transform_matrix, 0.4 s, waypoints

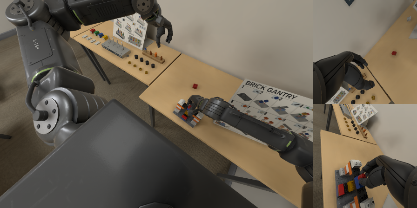R 430 53 906, -1 5 -100, 76 65 3, 7, tips 12 29 105, 20 49 105, 4 48 105, -9 36 47, -18 35 43. L 511 310 1133, 0 0 -100, -98 17 0, 44, tips 13 -11 105, 20 -67 105, 5 -68 105, -8 -33 55, -18 -33 50. Base. Camera 104 41 1424, 38 29 -88, 61 -79 0
right matrix: -0.646 0.763 -0.008 0.430 0.762 0.646 0.055 0.053 0.047 0.029 -0.998 0.906; gripper: 0.007; thumb: 0.012 0.029 0.105; index: 0.020 0.049 0.105; middle: 0.004 0.048 0.105; ring: -0.009 0.036 0.047; little: -0.018 0.035 0.043
left matrix: -0.173 -0.985 0.000 0.511 -0.985 0.173 0.001 0.310 -0.001 0.000 -1.000 1.133; gripper: 0.044; thumb: 0.013 -0.011 0.105; index: 0.020 -0.067 0.105; middle: 0.005 -0.068 0.105; ring: -0.008 -0.033 0.055; little: -0.018 -0.033 0.050
base: 0.000 0.000 0.000

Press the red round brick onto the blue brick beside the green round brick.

right matrix: -0.646 0.763 -0.012 0.431 0.762 0.646 0.051 0.053 0.047 0.024 -0.999 0.906; gripper: 0.011; thumb: 0.011 0.026 0.105; index: 0.021 0.051 0.105; middle: 0.004 0.051 0.105; ring: -0.008 0.036 0.047; little: -0.018 0.035 0.042
left matrix: -0.173 -0.985 0.000 0.512 -0.985 0.173 0.000 0.311 0.000 0.000 -1.000 1.132; ring: -0.008 -0.034 0.055; little: -0.017 -0.033 0.049
